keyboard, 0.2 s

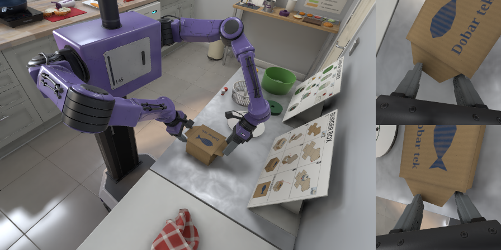R 48 681 620, 50 84 21, -24 37 -90, 58. L 219 680 545, -45 86 -23, 24 36 90, 59. Base. Camera 747, 6 71 70, 100 -8 0

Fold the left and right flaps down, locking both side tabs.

R> d2 f5 w2 k2 e5 j4 x3 L> a1 f5 s1 i2 e5 l3 x3
